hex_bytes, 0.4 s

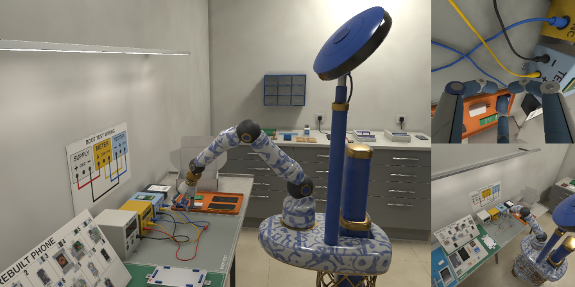R -181 697 1550, -35 90 27, -72 -44 54, 20, tips 0 -19 133, 16 9 133, -15 9 133. Base. Camera 771, 0 24 97, 100 2 0

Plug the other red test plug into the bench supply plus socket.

7D45A06777F552CDBADD5800800800800800800800800800800800800
